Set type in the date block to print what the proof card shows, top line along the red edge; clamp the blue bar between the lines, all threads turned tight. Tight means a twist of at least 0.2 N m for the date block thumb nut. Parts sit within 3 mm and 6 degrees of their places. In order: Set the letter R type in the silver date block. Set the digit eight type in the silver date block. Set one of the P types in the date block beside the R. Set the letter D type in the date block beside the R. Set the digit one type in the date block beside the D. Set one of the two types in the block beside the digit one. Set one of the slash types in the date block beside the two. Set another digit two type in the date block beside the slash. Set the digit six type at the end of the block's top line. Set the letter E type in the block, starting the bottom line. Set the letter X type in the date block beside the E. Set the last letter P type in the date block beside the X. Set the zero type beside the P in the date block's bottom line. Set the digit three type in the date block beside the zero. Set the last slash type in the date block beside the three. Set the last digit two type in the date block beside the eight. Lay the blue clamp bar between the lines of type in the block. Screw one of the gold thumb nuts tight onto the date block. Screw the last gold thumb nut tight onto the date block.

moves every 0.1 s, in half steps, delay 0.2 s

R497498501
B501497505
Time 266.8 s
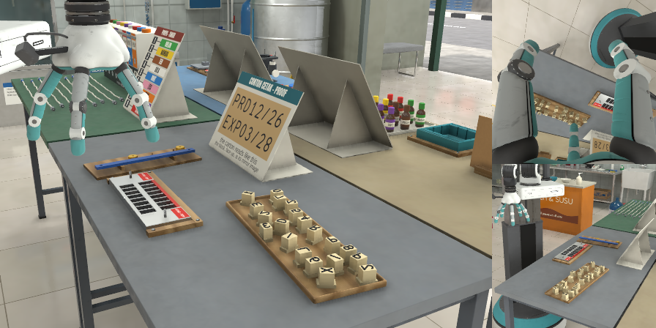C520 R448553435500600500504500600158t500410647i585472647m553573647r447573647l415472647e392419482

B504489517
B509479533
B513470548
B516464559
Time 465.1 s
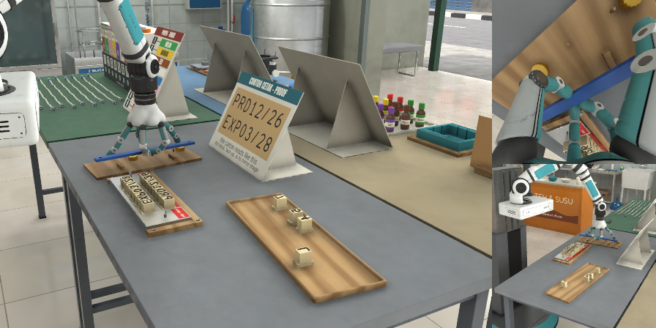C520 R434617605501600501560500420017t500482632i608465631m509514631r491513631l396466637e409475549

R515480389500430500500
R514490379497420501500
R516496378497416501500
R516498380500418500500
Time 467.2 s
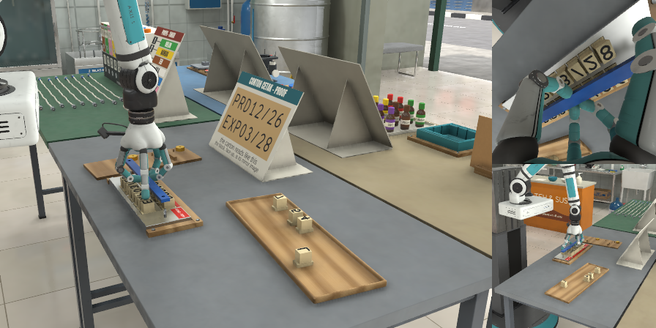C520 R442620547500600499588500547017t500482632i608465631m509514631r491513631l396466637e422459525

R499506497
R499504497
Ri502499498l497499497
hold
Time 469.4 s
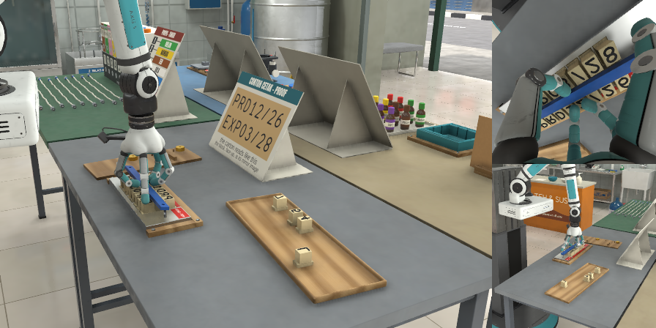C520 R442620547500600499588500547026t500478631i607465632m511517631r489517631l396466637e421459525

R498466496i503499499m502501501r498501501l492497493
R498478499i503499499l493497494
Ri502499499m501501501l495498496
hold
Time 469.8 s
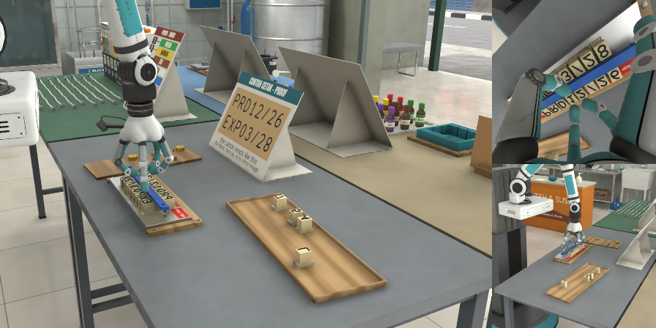C520 R442613547500600500588500547028t500478632i611464630m513518632r488518632l391465633e418454521

R499498497
Ri502499498l499500499
Rt500490504i503499497m498497501r502497501l497499497
Rt500485508i503499497r496506504l499500500
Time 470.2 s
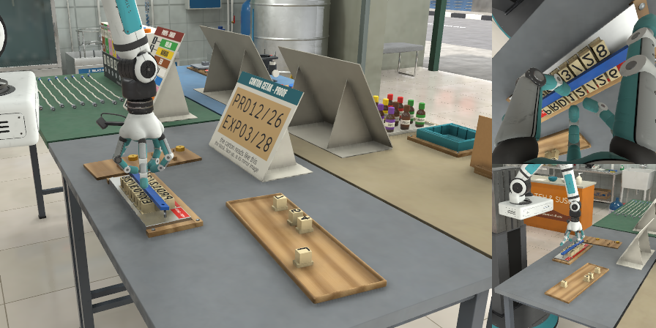C520 R442612547500600500588500547029t500478632i610464632m513518633r487518632l389464631e418454521

Rt500485508i503499497l507503506
Rt500484507m498497501r496506504l507503507
Rt500484505m498497500r495506503l508503506
Rt500483504i503499497m498497500r495506503l508502506
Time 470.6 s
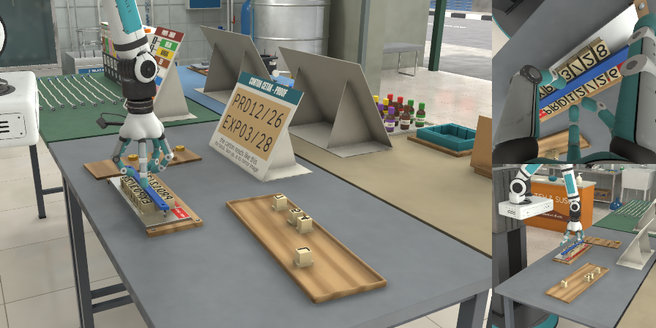C520 R442612547500600500588500547040t500463640i612463630m511516634r484522635l391465633e418454521

Rt500483503i503499497m498497501r495506503l508502506
Rt500482502r495507503l508502505
Rt500482501i503499497m500500502r495507503l508503505
Rt500482499i503499497m501501502r495507502l509503505
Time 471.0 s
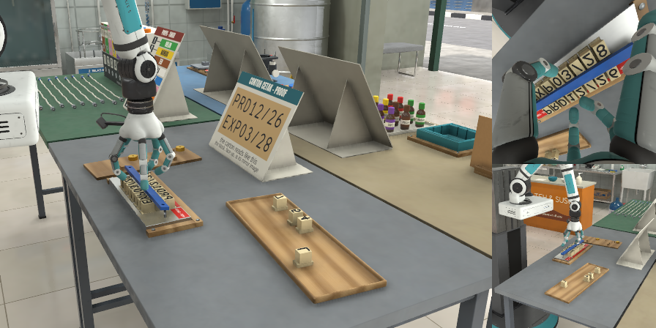C520 R442612547500600500588500547056t500443645i615463627m509513634r479528639l402468642e418454521

Rt500485497m501502502r495507502l509503505
Rt500486496i503499497m501502502r495507501l509503504
Rt500486495m501501502r495507501l509503504
R499498497t500487495m501501502r495507501l509503504
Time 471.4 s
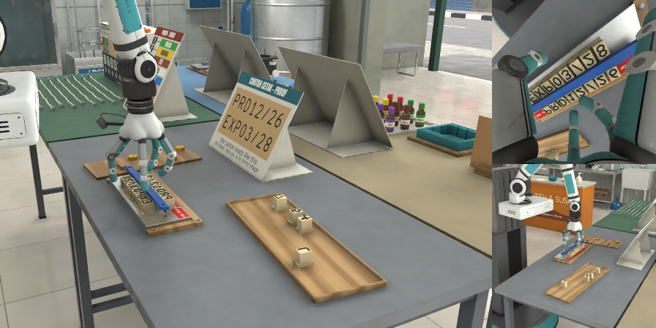C520 R442612547500600500588500547080t500420644i617462624m510514637r473537642l413472648e418454521

R503496488500510500500t500490497i500501500m501501502r495507501l509503503
R510496475500524500500t500494498i499501501m501501502r495507501l509503503
R522496454500542500500t500496499i498501502m501501502r495507500l509503503
R529496435500558500500t500496499i498500502m501501502r495507500l509503502
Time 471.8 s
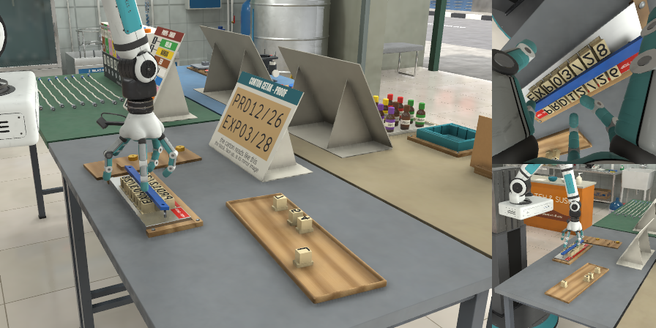C520 R443612545500600500592500539096t500406639i617462624m511515639r467545643l425476652e418454520

R536498423501566498500t500496499i498500502m501502502r495507500l509503502
R537500421501566498500t500496499m501502502r495507500l510503502
R532500432500566500500t500496499m501502502r495507499l510503502
R524500446500562500500t500496499m501502502r495508499l510503501
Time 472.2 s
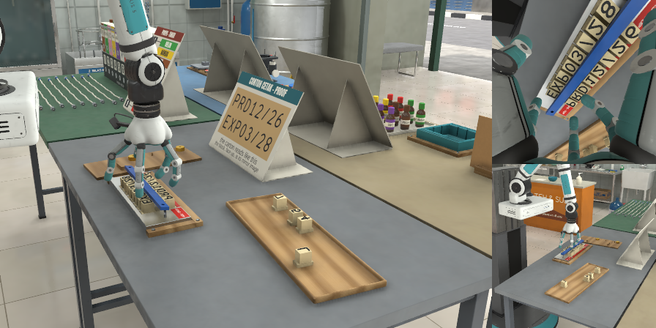C520 R450612532500600500600500499106t500402638i615462626m512517642r462552643l433478654e424453511

R516504462498548499500t500496499m501502502r495508499l510503501
R509504477498532499500t500496499m502502502r495507499l510503501
R502502489500516500500t500496498r495507498l510503500
Rt500496498m502502502r495507498
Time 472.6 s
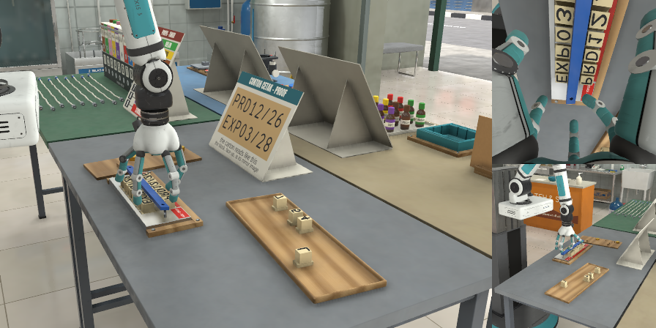C520 R455613522500600500591500459118t500397637i615463627m513519644r456561642l444482656e427453506

Rt500496498r495507498l505502500
Rt500496498r495507498l505502499
Rt500496498r496506498
Rt500496498r496505499
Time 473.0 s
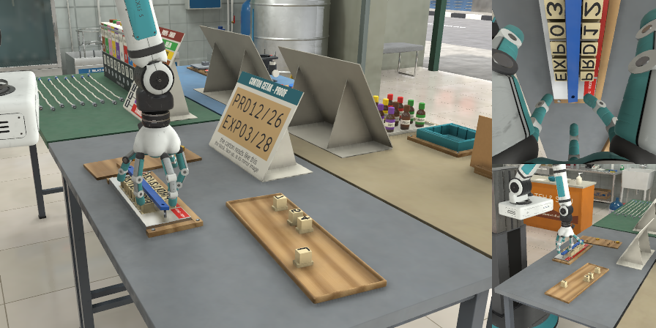C520 R455613521500600500589500455130t500392635i615463627m515521646r450568640l453485656e427453506

Rt500497498r497504499l504501499
Rt500497498r497503499l504501499
Rt500496498r497503499l504501499
Rt500497497r498503499l504501499
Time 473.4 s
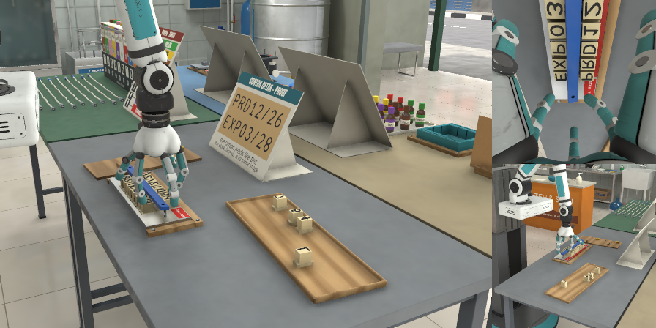C520 R455613521500600500589500455138t500387632i615463627m515521646r446574639l458486655e427453506

Rt500496497r498503499l503501499
Rt500495496r498503500l503501499
Rt500498497r498503499l503501499
Rt500498498l503501499
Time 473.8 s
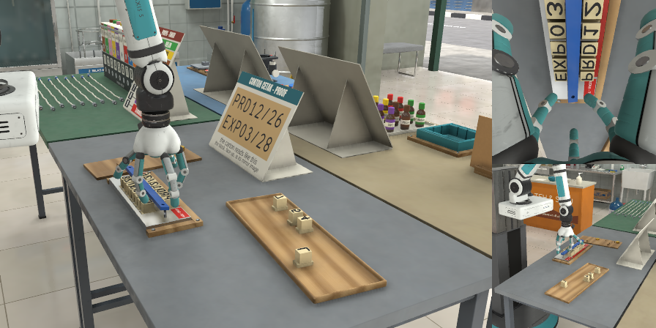C520 R455613521500600500590500455146t500381628i615463627m515521646r443579638l463488653e427453506

Rr498503499l503501499
Rt500501500l503501499
Rt500501500
Rr498502499l502501499
Rr498502499l502501499
Rr498502499l502501499
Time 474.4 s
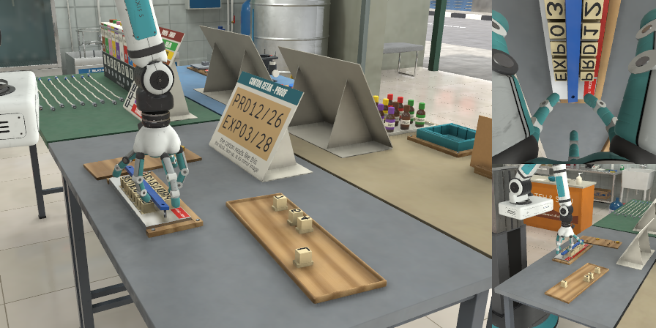C520 R455613521500600500590500455149t500381627i615463627m515521646r439583636l468490651e427453506

R499500497r499503499l502501499
R499512497r499503499l502501499
R499524494r499503499
R501526496r498502499l502500499
R499522497r498502499l502500499
R498512499r498502498l502500499
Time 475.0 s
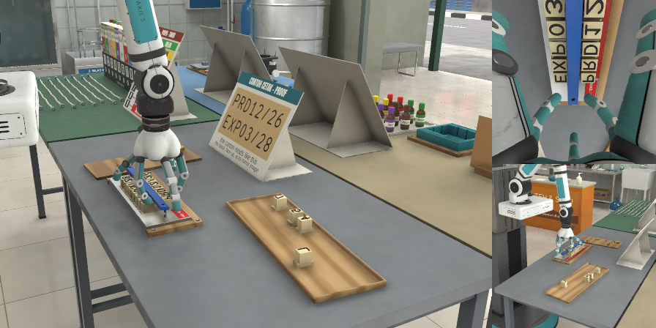C520 R455617521500600500589500455152t500381627i615463627m515521646r438587635l470490650e431457508

R497506498r498502498l502501499
Rr498502498l502501499
Rr498502499l502501499
R499498497l501500499
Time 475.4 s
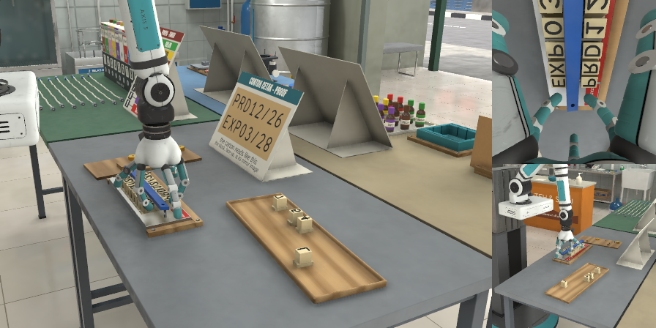C520 R455620521500600500590500455153t500381627i615463627m515521646r436588634l472491649e433458509

Rr499502498l501500499
Rm498497500r498503498l505502499
Rl504501500
Rr499502498l504501500
Rm498497500r499502498l504501500
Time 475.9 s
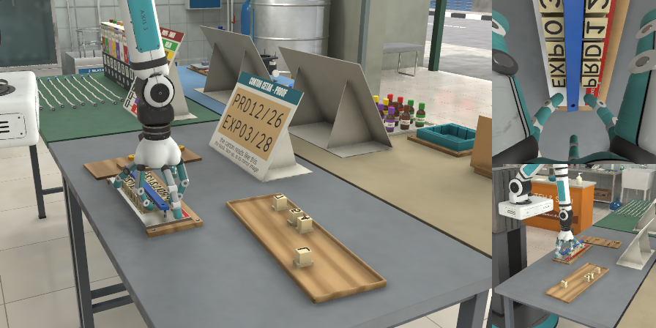C520 R455620521500600500590500455155t500381627i615463627m514520646r433592631l476492648e433458509

Rm498497500r499502498
Rm498497500r498502498l504501500
Rm498497500r498502498l504501500
Rm498497500l504501500
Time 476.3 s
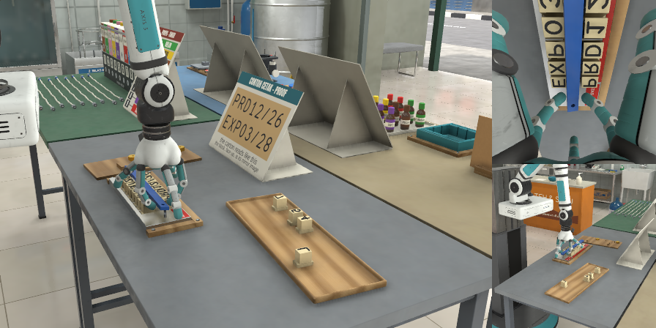C520 R455620521500600500590500455152t500381627i615463627m512516646r433592631l480493648e433458508

Rm498497500r499502498l504502500
Rm498497500r499502498l504502500
Rm498497500
Rm497497500l503502500
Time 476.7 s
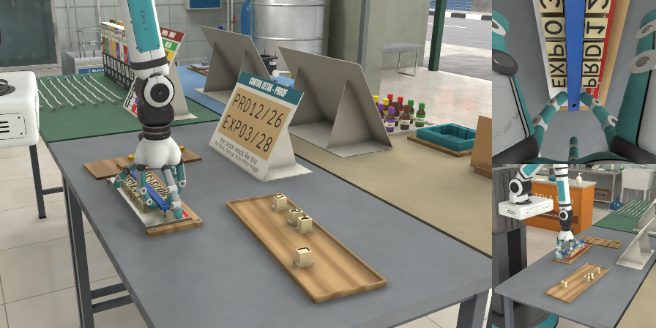C520 R455619521500600500590500455151t500381627i615463627m511514647r433593631l482494649e433458508

Rl503503500
hold
R499494497m497498500
R499488497l505504498
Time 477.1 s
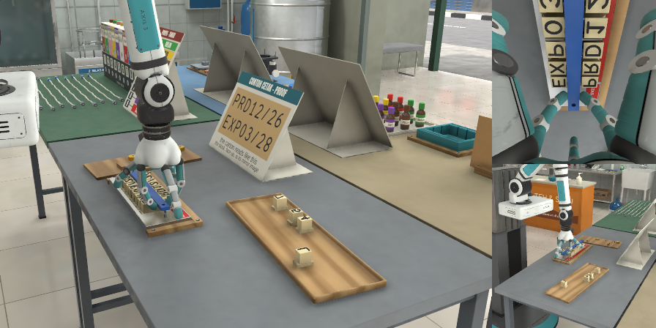C520 R455619521500600500590500455150t500381627i615463627m510513648r433593631l483494651e433458508

R500478500
R499468502
R497464501
R497462501
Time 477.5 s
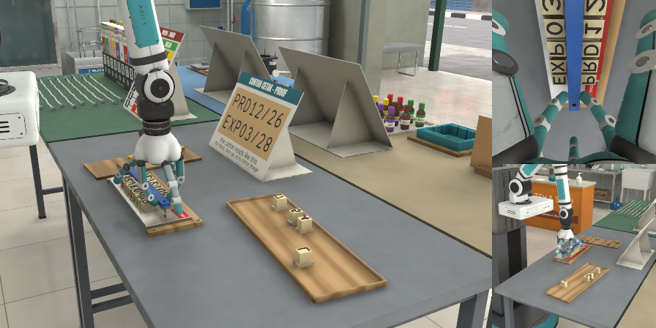C520 R455615521500600500590500455151t500381627i615463627m510514649r433593631l483496651e429455507

R498466503
R496474502
R497482501
R498488499
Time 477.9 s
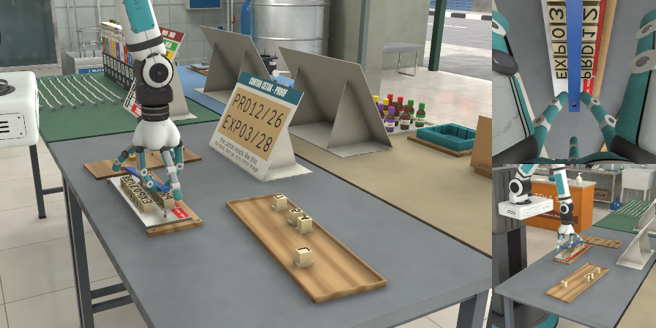C520 R455608522500600500589500455151t500381627i615463627m511514650r433593631l483496651e423450505

R501494496
R502498494
R502498494
R502498494
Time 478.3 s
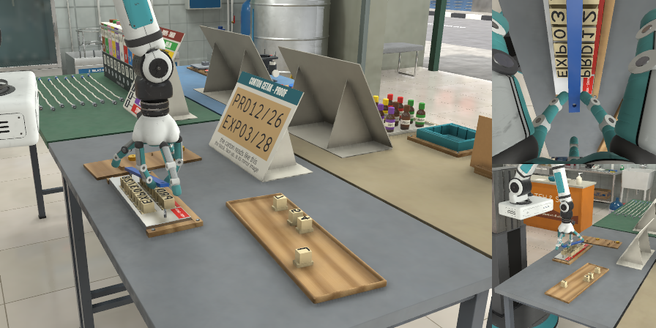C520 R455607522500600500590500455151t500381627i615463627m511514650r433593631l483496651e423450504

R500498493
R500498493
hold
hold
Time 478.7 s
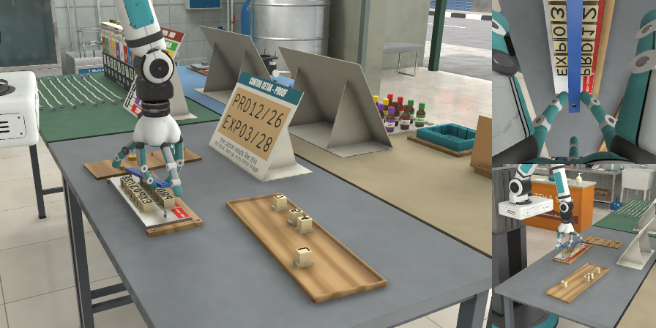C520 R455607521500600500590500455151t500381627i615463627m511514650r433593631l483496651e423450503

hold
R498502499
R498506499
R499512497
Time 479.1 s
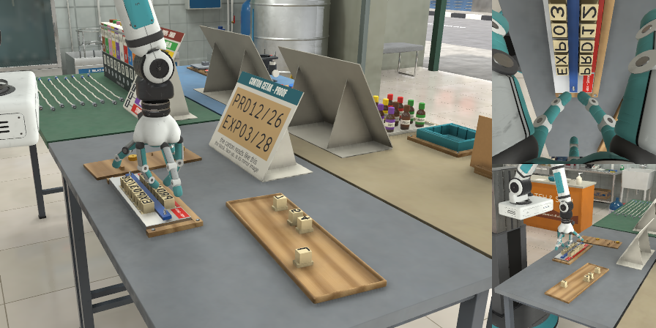C520 R455607521500600500590500455149t500381627i615463627m508512648r433593631l487498649e423450503

R499518497
R499522494
R499522494
R501522496
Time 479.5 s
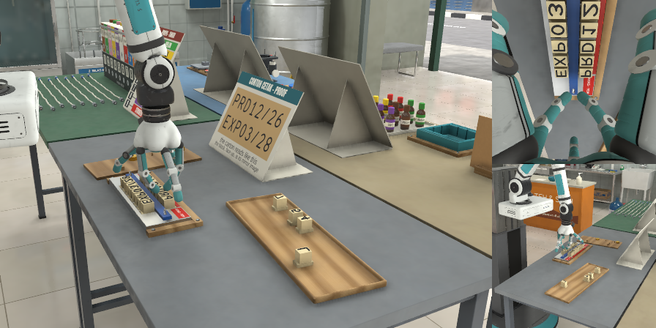C520 R455611521500600500590500455149t500381627i615463627m507512648r433593631l487498649e426452505

R501520496
R501518496
R501516496
R499512494
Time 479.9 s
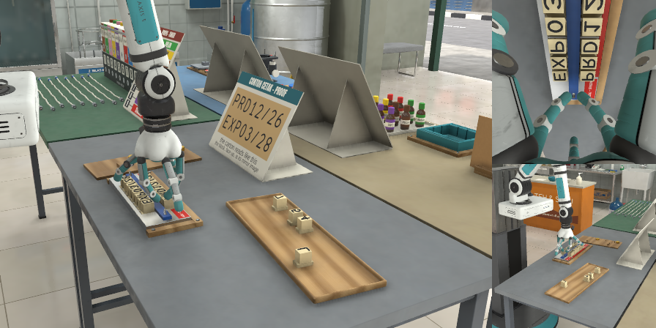C520 R456617520500600500589500455149t500381627i615463627m507512648r433593631l487498649e430456507

R498510496
R499510497
R499508497
R499508497
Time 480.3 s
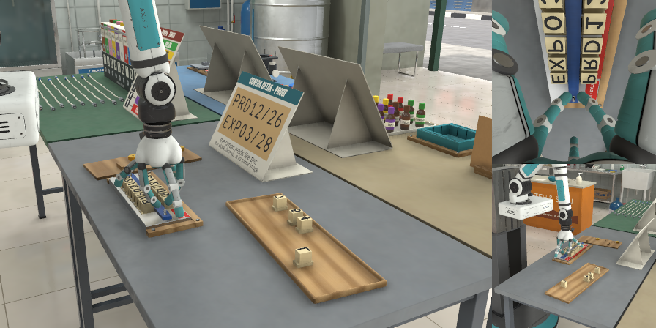C520 R456619520500600500590500455149t500381627i615463627m507512648r433593631l487498649e433458508

R499508497
R499510497
R499508497
R500506500
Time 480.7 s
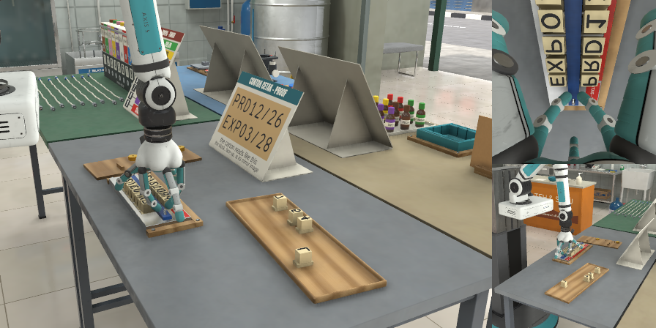C520 R456621519500600500590500455149t500381627i615463627m507512648r433593631l488499648e434460508

R500508500
Rm498499499
hold
Rl497498502
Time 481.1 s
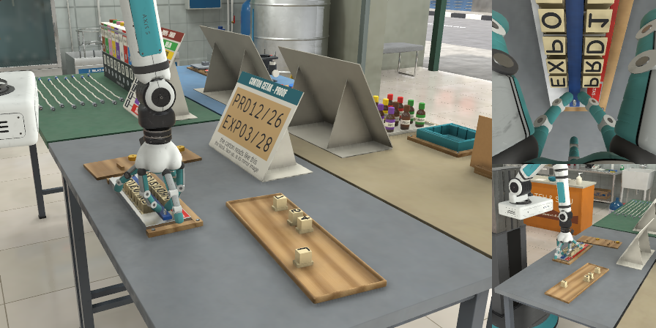C520 R456622519499600500589500455149t500381627i615463627m508512648r433593631l490499647e435460509

Rl496498502
Rm502503500l496499500
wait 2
Rm503503500l496499500
Rm503503500
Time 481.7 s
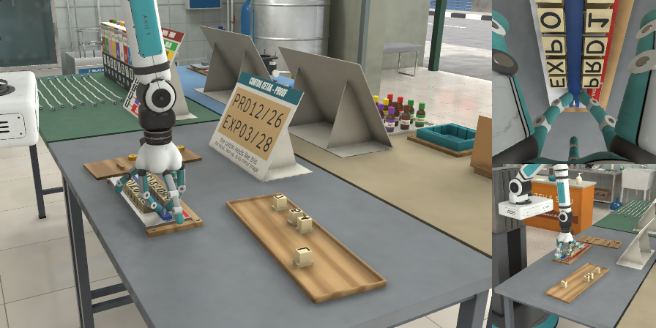C520 R456622519500600500590500455151t500381627i615463627m509515648r433593631l489499645e435460509

hold
Rm503504501l496499500
Rm503504501
Rl496499500
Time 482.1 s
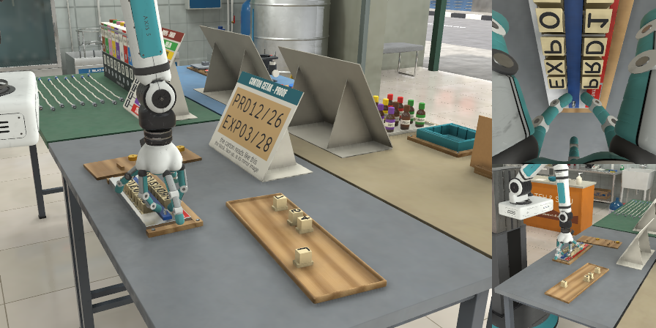C520 R456622520500600500590500455153t500381627i615463627m512517648r433593631l488499644e435461509

Rm501502500l496499500
Rl496498501
Rl495498501
Rl493497503
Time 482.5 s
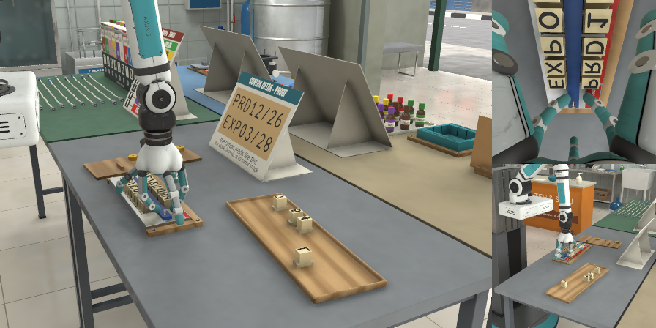C520 R456622520500600500590500455156t500381627i615463627m514520648r433593631l484497643e435461509

R499496497l492497503
R499486497m501501499l493497503
R499472497m502501499l495497501
R499456497l498498501
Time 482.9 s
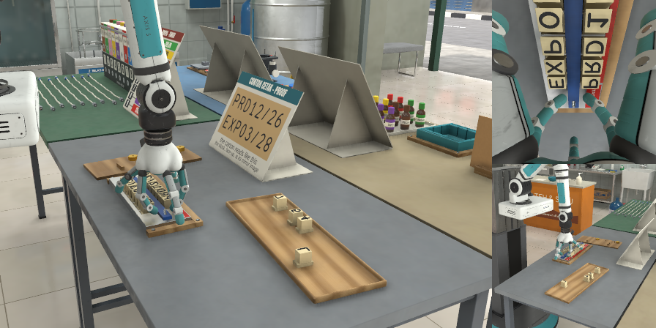C520 R456621519500600500590500455156t500381627i615463627m514520648r433593631l477494646e435460508

R498448499m501501499
R498458499l500499500
R499474497
R499488497
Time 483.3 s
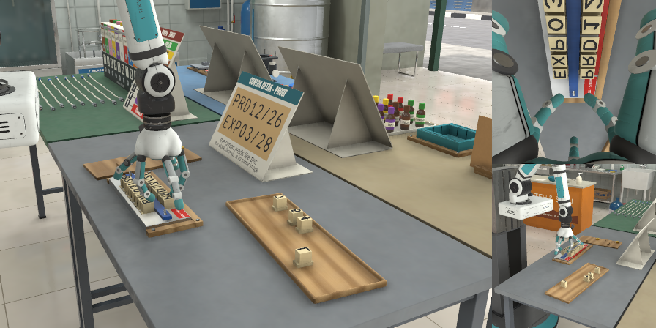C520 R456612520500600500589500455157t500381627i615463627m515521647r433593631l475492647e427453505

hold
hold
hold
Rt500504504i496502504m506507503r501499502l491497503
Rt500513511i487504511m518524506r506492508l472491506
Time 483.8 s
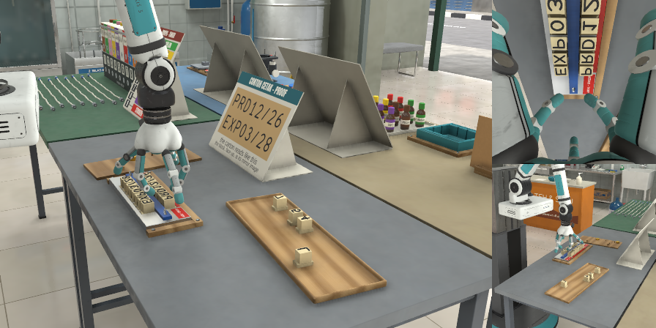C520 R456611520500600500590500455157t500381627i615463627m515521647r433593631l475492647e426452504

Rt500522516i477508516m530541503r511484513l452484503
Rt500524515i475508516m532544497r513481514l449483497
Rt500517510i481506511m523532494r510486510l463488494
Ri490503505r506492505
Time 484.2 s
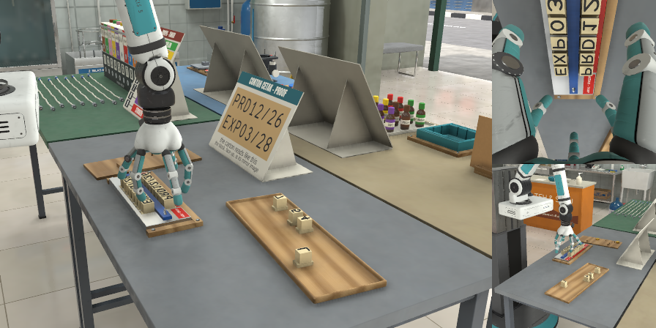C520 R456611520500600500590500455158t500401642i596469641m541556652r441581642l434479652e426452504

hold
Rl497499499
R498498499500498500500t500503500i498501500m499499499r501498500l501500499
R495498507500492500500t500506500i495502500m497496500r503496500l505501500
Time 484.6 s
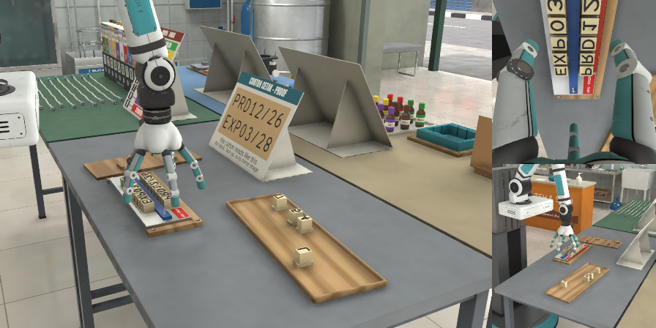C520 R456611520500600500590500455158t500410646i586472646m553572647r447573647l415473647e426452504

R492498519500482500500t500509500i492503500m495493500r505493500l508502500
R483498539500466500500t500511500i490503500m494492500r506492500l509503500
R475498558500450500500t500510500i490503500m494492500r506492500l510504500
R470498576500430500500t500507500i490503500m494492500r506492500l510504500
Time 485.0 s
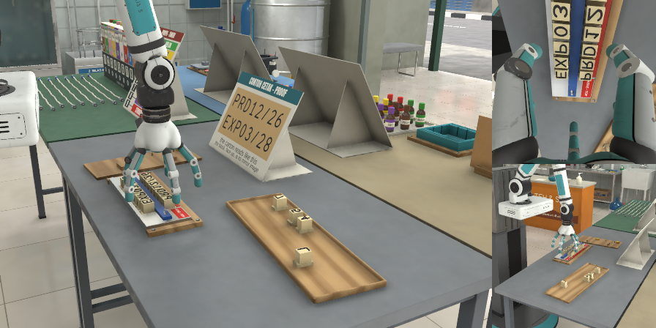C520 R454611524500600500595500469146t500419647i577475647m548566647r452566647l423475647e425452507

R466498588500412500500t500505500i490503500m494491500r507491500l510504500
R463498593502402501500t500505500i489504500m493491500r507491500l511503500
R465498595502396501500t500506500i489504500m493491500r507491500l511503500
R465498595502394501500t500507500i489504500m493491500r506491500l511503500
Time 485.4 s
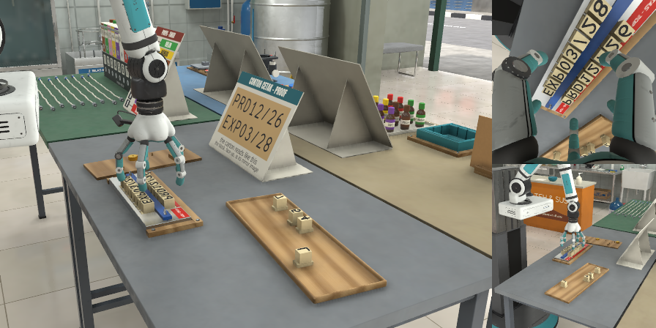C520 R447611543500600499595500531124t500428647i565479647m540555647r460556647l435479647e419453518

R463498593502394501500t500508500i489503500m493491500r506491500l511503500
R463498593502392501500t500508500i489503500m493490500r507491500l511504500
R463498593502392501500t500509500i489503500m493490500r507491500l511504500
R465498595502394501500t500509500i489504500m493490500r507490500l511504500
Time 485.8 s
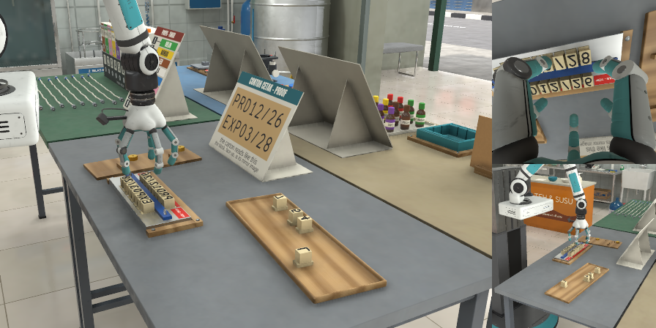C520 R439611564500600499542501591101t500436647i553483647m532545647r467545647l448483647e413456528

R465498595502394501500t500509500i489504500m493490500r507490500l511504500
R463498593502392501500t500509500i488504500m493490500r507490500l512504500
R463498593502392501500t500510500i488504500m493490500r507490500l512504500
R463500593502394501500t500511500i488504500m493490500r507490500l512504500
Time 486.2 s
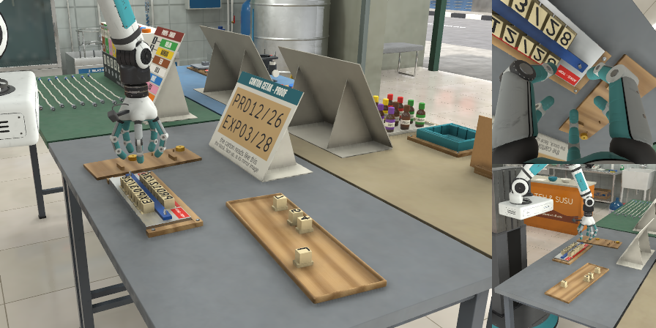C520 R431611586500600499463501593075t500447647i540487647m524534647r475534647l460487647e407461537

R466500593502398501500t500511500i488504500m493490500r507490500l512504500
R468504587502410501500t500512500i494502500m496495500r504495500l506502500
R470510579503426499500t500511500i494502500m496495500r504495500l506502500
R474520562503444499500t500512499r503496499l503501499
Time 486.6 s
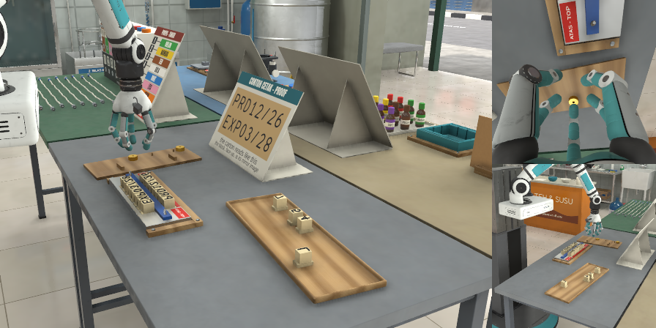C520 R424611606500600499409500542049t500461647i527491647m517523647r482524647l473491647e403469547

R481524543500462500500i499500499m499498499r501498499
R490524522500478500500t500506498i490503496m494491496r507491496l510503496
R497518505t500500501i499500500m500499500r501499500l501500500
R499510497t500502501
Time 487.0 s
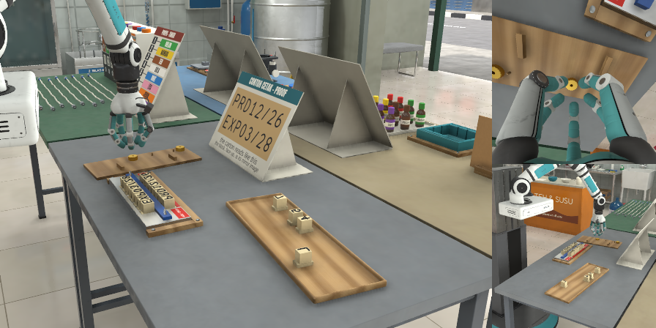C520 R420617617500600499401500512035t500472646i524492646m514520646r485520646l477493646e401477553

R499500497503500499500t500504499i496501498m498497498r502497498l504501498
R498498499t500513494i485505492m491487492r509487492l515505492
Rt500501500i501500500m501502500r499502500l498499500
Rt500498502i506498503r496505503l493498503
